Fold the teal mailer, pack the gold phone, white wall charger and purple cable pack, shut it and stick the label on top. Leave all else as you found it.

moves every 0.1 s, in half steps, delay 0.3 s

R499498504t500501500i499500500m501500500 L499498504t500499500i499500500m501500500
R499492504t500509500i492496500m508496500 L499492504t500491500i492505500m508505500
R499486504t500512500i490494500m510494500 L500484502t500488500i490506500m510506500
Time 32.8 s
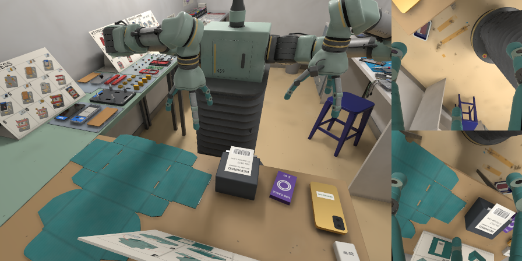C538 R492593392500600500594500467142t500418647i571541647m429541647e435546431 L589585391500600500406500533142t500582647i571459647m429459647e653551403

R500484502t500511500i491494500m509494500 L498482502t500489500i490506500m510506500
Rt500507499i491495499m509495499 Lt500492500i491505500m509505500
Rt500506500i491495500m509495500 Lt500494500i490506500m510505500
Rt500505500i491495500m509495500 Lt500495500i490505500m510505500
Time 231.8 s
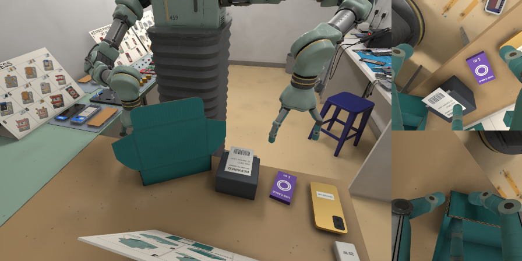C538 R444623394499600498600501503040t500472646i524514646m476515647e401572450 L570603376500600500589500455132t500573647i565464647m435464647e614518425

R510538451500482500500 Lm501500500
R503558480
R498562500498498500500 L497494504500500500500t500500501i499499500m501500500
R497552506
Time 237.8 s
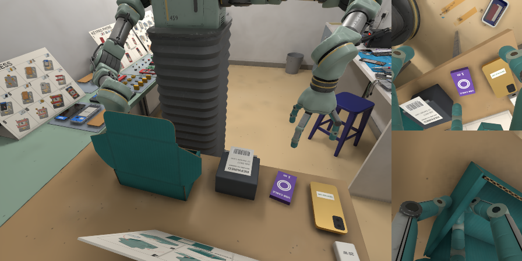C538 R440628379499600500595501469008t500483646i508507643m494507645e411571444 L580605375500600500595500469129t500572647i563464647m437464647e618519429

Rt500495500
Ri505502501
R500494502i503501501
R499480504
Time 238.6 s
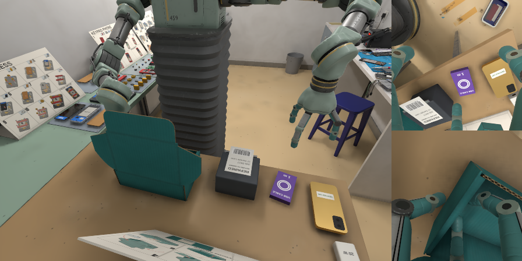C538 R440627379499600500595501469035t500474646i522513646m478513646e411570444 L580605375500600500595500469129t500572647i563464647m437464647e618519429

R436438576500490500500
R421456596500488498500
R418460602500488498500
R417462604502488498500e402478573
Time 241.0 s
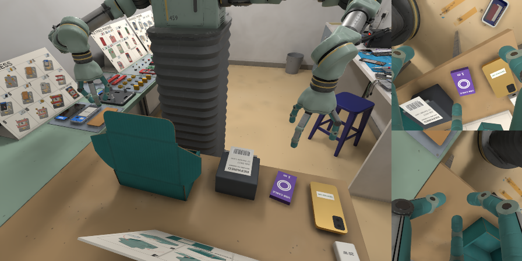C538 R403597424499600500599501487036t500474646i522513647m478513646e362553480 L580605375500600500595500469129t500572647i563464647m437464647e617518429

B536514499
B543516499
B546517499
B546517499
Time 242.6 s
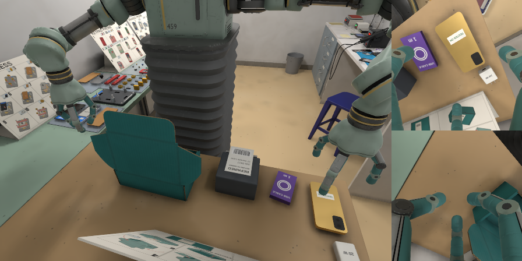C538 R404596385499600499599500486036t500474646i522513647m478513646e363553439 L581604334500600499595500469129t500572647i563464647m437464647e619518387

hold
hold
hold
hold
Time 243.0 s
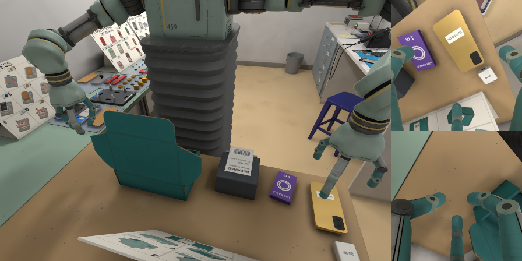C538 R405597383499600500599501486036t500474646i522513647m478513646e364553439 L581605333500600500595500469129t500572647i563464647m437464647e619518386

L498532502
L499564504500498500500
L501584506
L499580506
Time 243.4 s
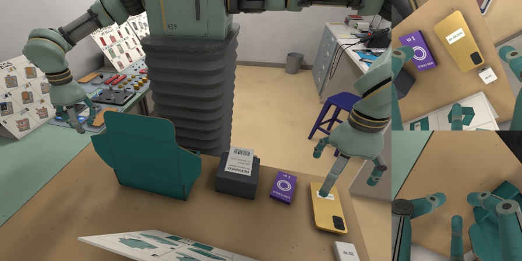C538 R404597384499600500599500486036t500474646i522513647m478513646e364553439 L581605333500600500595500469129t500572647i563464647m437464647e619518387

L499552504
L499520504
hold
hold
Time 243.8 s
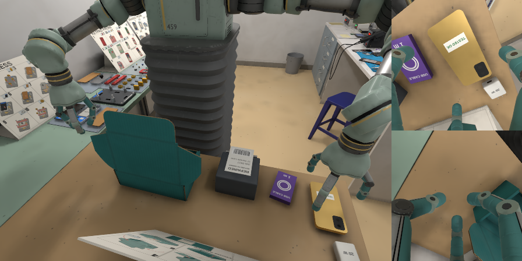C538 R405597383499600500599500486036t500474646i522513647m478513646e364553439 L581621333500600500595500470129t500572647i563464647m437464647e616523383

hold
hold
hold
L500498500
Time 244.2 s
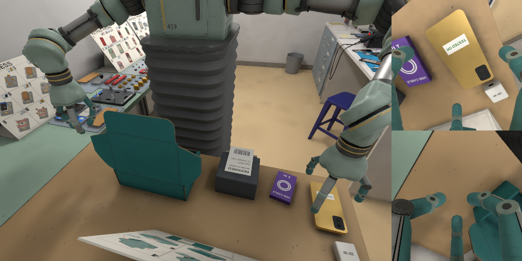C538 R404597384499600500599500486036t500474646i522513647m478513646e364553439 L581622334500600500595500469129t500572647i563464647m437464647e616524382

hold
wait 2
L499518504
L499540504
L499552504
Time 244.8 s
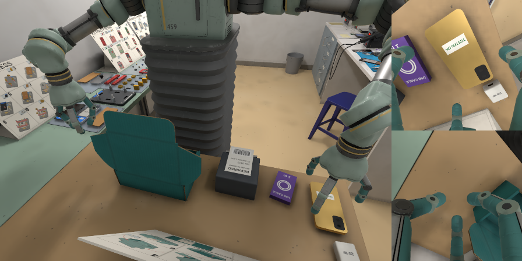C538 R404597383499600500599500486036t500474646i522513647m478513646e364553439 L582622333500600500595500470129t500572647i563464647m437464647e615524382

L500550502
L500542502
L500532502
L500516502
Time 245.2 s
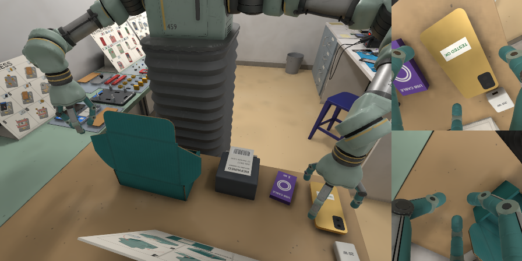C538 R404597383499600500599500486036t500474646i522513647m478513646e364553439 L582630333500600500595500469129t500572647i563464647m437464647e614527380

hold
hold
hold
Lt500492500i493504500m507503500
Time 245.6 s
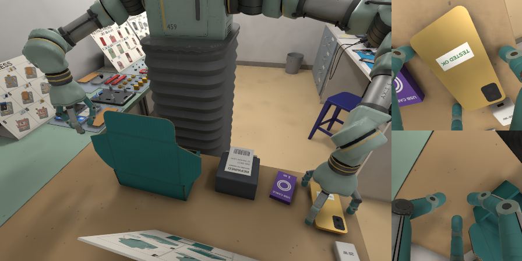C538 R404597383499600500599500486036t500474646i522513647m478513646e364553439 L582636333500600500595500469129t500572647i563464647m437464647e611530378

Lt500489500i490506500m510505500
Lt500490500i490506500m510505500
Lt500494500i490506500m509506500
Lt500496500i496503500m508505500
Lt500496500i496503500m504502500
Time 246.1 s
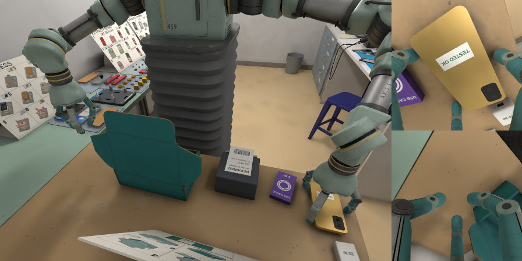C538 R404597383499600500599500486036t500474646i522513647m478513646e364553439 L582636333500600500595500469111t500563647i555468647m445468647e611530378

Lt500494500i497502500m503502500
Lt500493500i485509499m514509499
Lt500480499i469518494m530518494
Lt500468495i460524487m540524486
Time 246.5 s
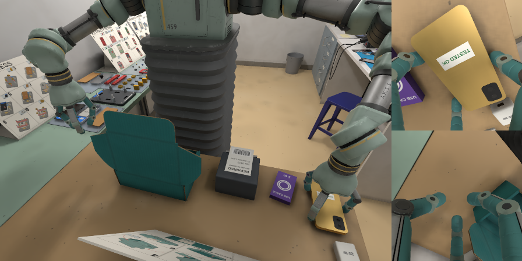C538 R404597383499600500599500486036t500474646i522513647m478513646e364553439 L582636333500600500595500469097t500558647i549472647m452472647e611530378

L500494502t500474497i478518493m523518493
L500488502t500471495i492517496m508517496
L500472502t500478498i511514502m489514502e500484498
L498454502t500483499i512511502m488511502
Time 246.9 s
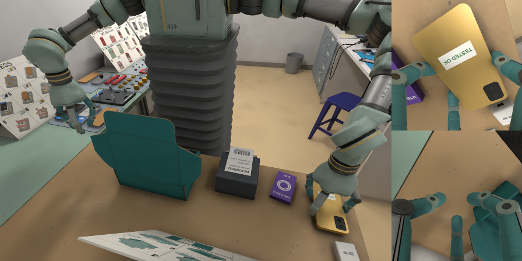C538 R404597383499600500599500486036t500474646i522513647m478513646e364553439 L582636333500600500595500470068t500558647i524477644m476477644e611530378

L497442504t500486500i505506501m495506501
L497440504t500488500i504504500m495504500
L499452504t500489500i504504500m495504500
L498472502t500490500i506504500m494504500
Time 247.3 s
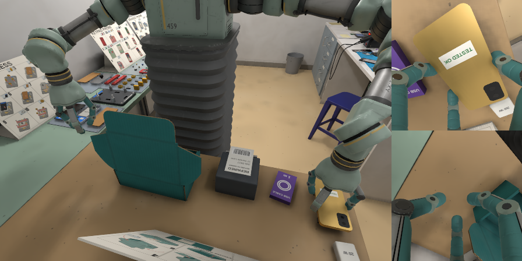C538 R405596383499600500599501486036t500474646i522513647m478513646e364553439 L582630333500600500595500469073t500559646i529477646m472477646e612527379

Lt500491500i507504500m493504500
Lt500492500i507503500m494503500
L500496502t500493500
L499488504t500494500i504503500m496503500
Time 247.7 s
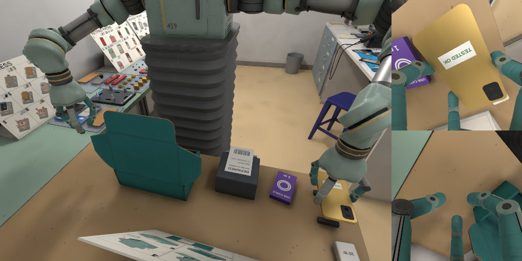C538 R405597384499600500599500486036t500474646i522513647m478513646e364553439 L582623333500600500595500470076t500559646i531475646m469475646e615524382

L499456504500504498500
L493422507500510498500
L462410530500522498500i503503501m497503501
L430424555502534498500
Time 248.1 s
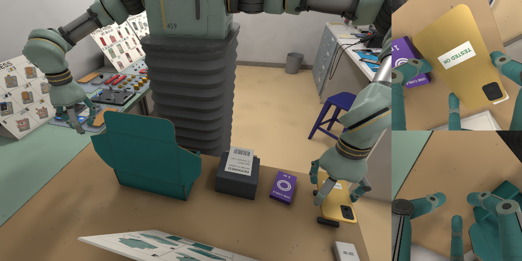C538 R405597383499600500599500486036t500474646i522513647m478513646e364553439 L582622333500600500595500469081t500559646i535474646m465475646e615524382

L404454577503542496500
L393478583503544496500e473490465
L388492586503544496500e458494446
L388496586505544497500e444494436
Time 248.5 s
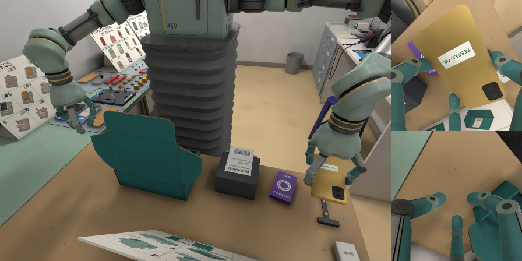C538 R405596384499600500599501486036t500474646i522513647m478513646e364553439 L573608340501600500589499454083t500559646i537474647m463474647e618520385

L390498589505544497500
L389496591505544497500
L389496591507544497500
L388496588507544497500
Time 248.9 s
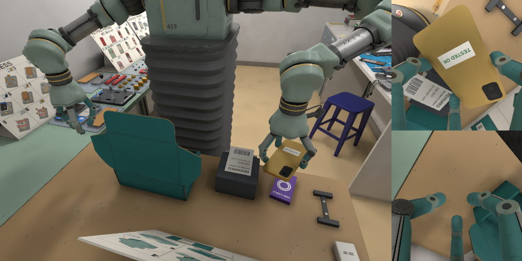C538 R404597383499600500599500486036t500474646i522513647m478513646e364553439 L552607356504600501572498430083t500559646i537474647m463474647e612518377

L386496584506544499500
L383496578504544499500
L377498556504546501500
L369498532503548505500
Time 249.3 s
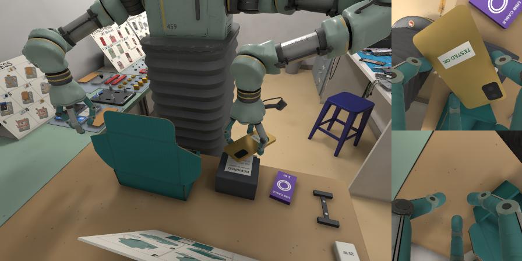C538 R404597383499600500599501486036t500474646i522513647m478513646e364553439 L534607371507600503551499414083t500559646i537474647m463474647e593519362

L364496503503546507500
L365496483501546508500
L367496469499544508500
L370498466498544510500
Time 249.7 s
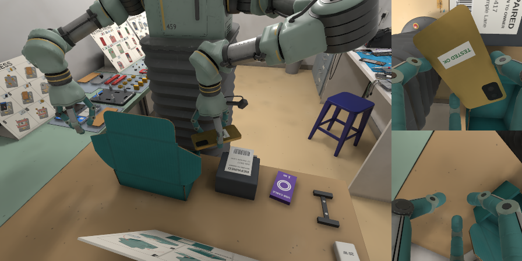C538 R404597383500600500599500486036t500474646i522513647m478513646e364553439 L506607382507600503519502402084t500559646i537474647m463474647e562521350

L372504464498544510500
L382518466496542510500
L417544476497532506500
L458566487497520504500
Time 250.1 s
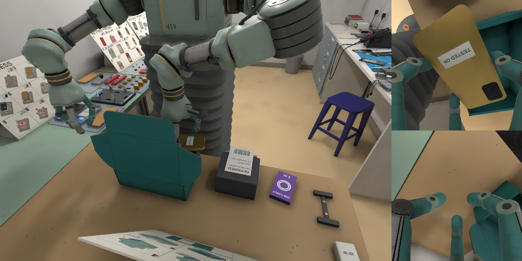C538 R404597384500600500599500486036t500474646i522513647m478513646e364553439 L480607376503600502489502401084t500559646i537474647m463474647e540522348

L489572496
L502568500
L506570501
L504574501500500502500
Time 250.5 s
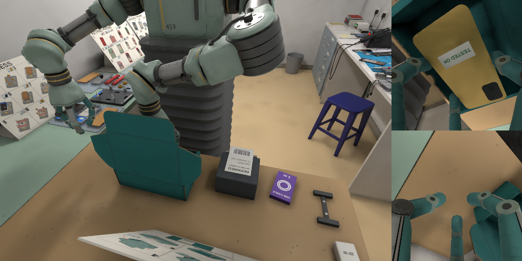C538 R404597384500600500599500486036t500474646i522513647m478513646e364553439 L465617372501600501470501405084t500559646i537474647m463474647e527530351

L504566501
L504550501
L504534503
L504522503
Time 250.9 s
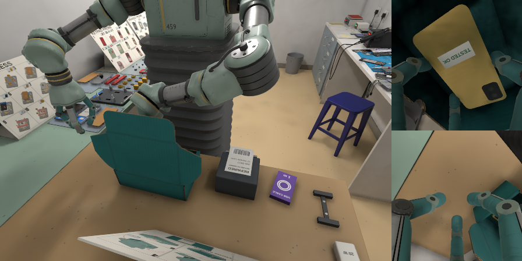C538 R404597384500600500599500487036t500474646i522513647m478513646e364553439 L465631371500600501470501405084t500559646i537474647m463474647e527542353

hold
hold
hold
L504512501
